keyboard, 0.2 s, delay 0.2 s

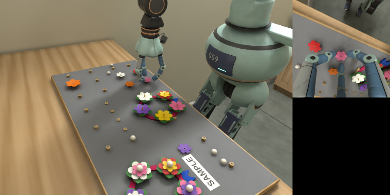R 25 389 713, 0 100 0, 39 0 -92, 35, tips 0 -24 146, 22 13 146, -22 13 146. Base. Camera 437, 3 56 83, 100 -5 0

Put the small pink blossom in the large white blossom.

> f1 x13 thumb 0 3 0 index -2 -1 0 middle 2 -1 0
